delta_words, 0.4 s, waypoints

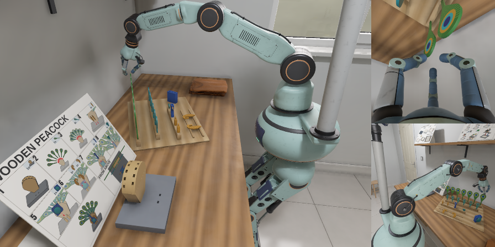R -290 392 1152, -28 92 27, -93 -19 -31, 31, tips 0 -24 146, 20 12 147, -20 12 147. Base. Camera 595, 1 52 85, 100 -2 0

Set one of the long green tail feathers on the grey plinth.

R right 6 down 22 away 3 tipaway 0 close 9t500505500i496498500m504498500
